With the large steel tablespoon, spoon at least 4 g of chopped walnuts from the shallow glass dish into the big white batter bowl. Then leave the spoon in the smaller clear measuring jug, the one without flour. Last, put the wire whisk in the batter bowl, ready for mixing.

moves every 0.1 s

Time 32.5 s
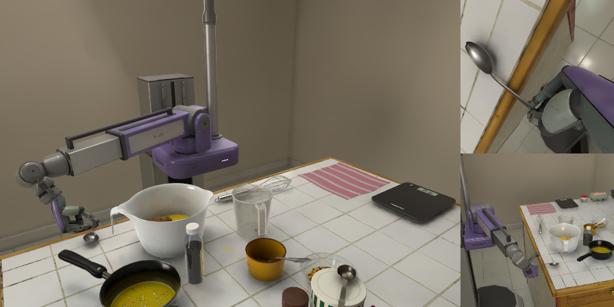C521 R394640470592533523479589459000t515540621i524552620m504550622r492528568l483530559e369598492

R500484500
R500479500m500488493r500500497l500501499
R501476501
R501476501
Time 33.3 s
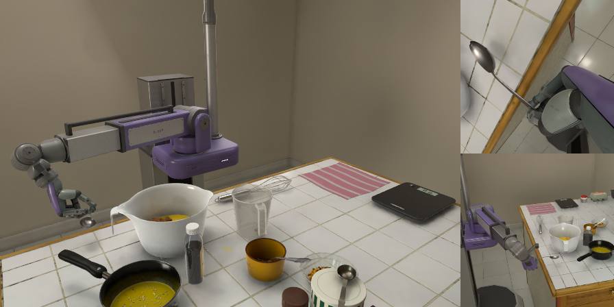C521 R394626470592532523479589459000t516540621i524552620m506550622r492529564l483531557e369587492

hold
hold
R501493500
R502484500499499501500
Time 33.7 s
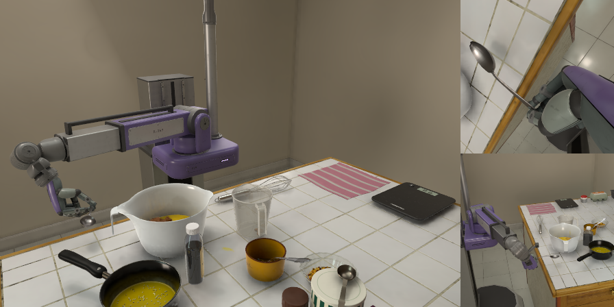C521 R394624470592532524479589459000t516540621i524552620m506550622r492529564l483531557e369587492

R508470498496497502500
R515459496493495504500
R524451492489491506500
R532448489485488508500t501524488
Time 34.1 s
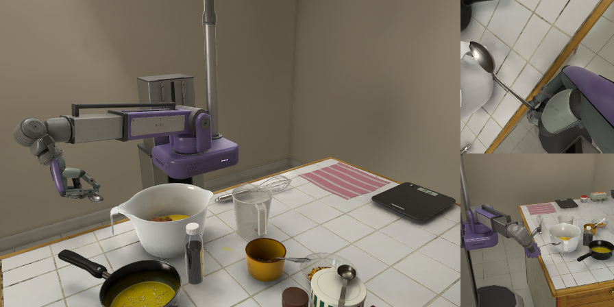C521 R401607467586542528477581447000t515540621i524552620m506550622r492529564l483531557e376572491

R539450487481485510500
R543452486479483511500
R546454486478481512500
R548456485477480513500
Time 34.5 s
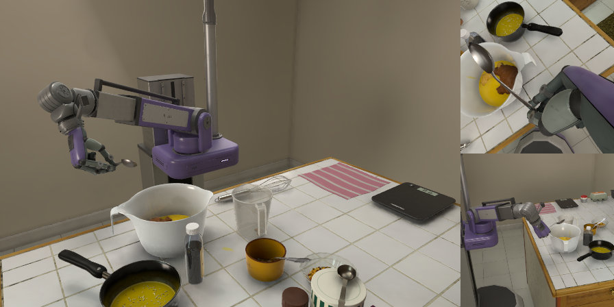C521 R419588462569565532483557420000t515540621i524552620m506550622r492529564l483531557e395552491

R547460486478479512500
R545464486478479512500
R544468487479480511500
R543471488480480510500
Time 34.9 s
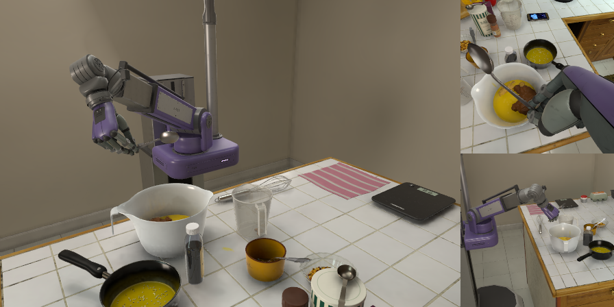C521 R437574456546585526502528404000t515540621i524552620m506550622r492529564l483531557e415538491

R543473488480479510500
R542475489480480511500
R543477489480479511500
R543478489480478511500
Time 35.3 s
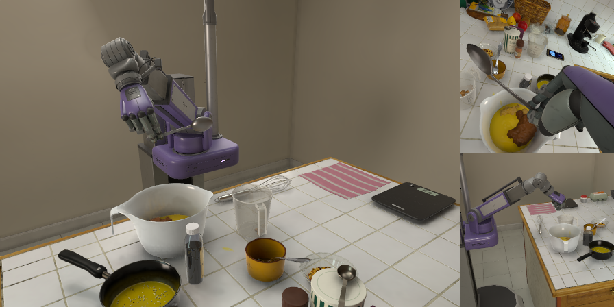C521 R454565450524596510530503405000t515540621i524552620m506550622r492529564l483531557e432530492

R544480488480477511500
R547481487479477511500
R548484487479476511500
R547486488479476511500
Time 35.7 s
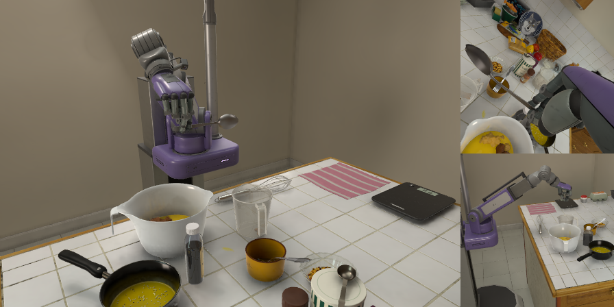C521 R474557444507599486562484423000t515540621i524552620m506550622r492529564l483531557e448526491

R546488488480476511500
R546491487480476511500
R546494487481476512500
R545496487482478513500
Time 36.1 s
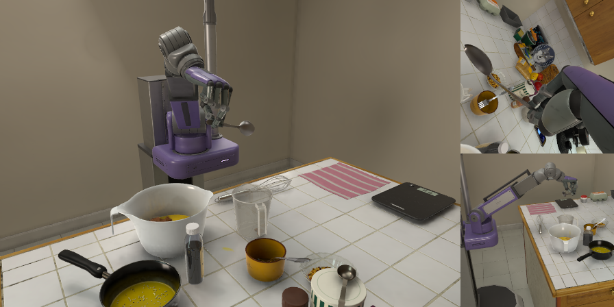C521 R493553438500592460587481455000t515540621i524552620m506550622r492529564l483531557e463525489

R543499488484481515500
R541501489486484518500
R541502489488485520500
R543504488489486521500
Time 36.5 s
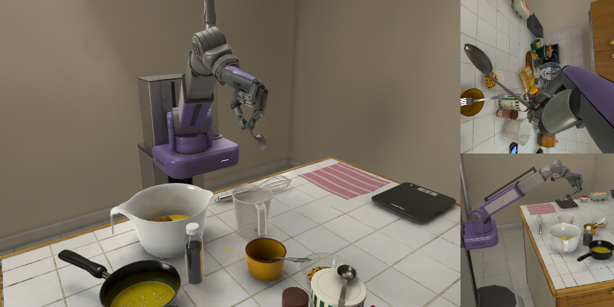C521 R511554432488580441598500480000t515540621i524552620m506550622r492529564l483531557e481524486

R546507486489483518500
R550510485489479515500
R552513484488477514500t500524488i497490496
R553517484486476514500
